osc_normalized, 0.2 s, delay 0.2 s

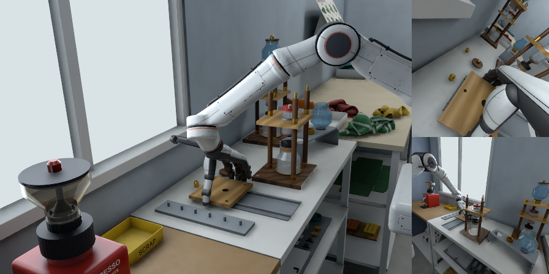R 700 78 19, 0 0 -100, 0 -100 0, 136, tips 23 -29 168, 30 158 171, 6 158 172, -18 157 169, -40 151 143. Base. Camera 121 1099 593, 50 -81 -31, -86 -51 -5

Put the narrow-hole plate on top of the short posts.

[-0.001, 0.000, 0.014, 0.000, 0.000, 0.000, -1.00, 0.000, 0.000, 0.000, 0.000, 0.000, 0.000, 0.000, 0.000, 0.000, 0.000, 0.000, 0.000, 0.000, 0.000, 0.000, 0.000, 0.000, 0.000]
